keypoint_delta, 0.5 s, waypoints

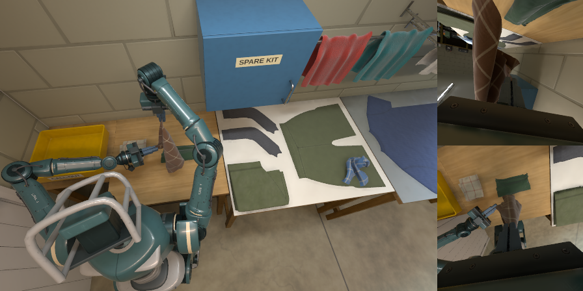R -212 637 479, -5 100 -5, 99 5 12, 2. L -296 867 465, 87 19 46, -47 -2 88, 2. Base. Camera 1080, 2 87 49, 100 -2 0

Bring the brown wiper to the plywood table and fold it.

R501503498488496492479498481 L451454496498543479491544486
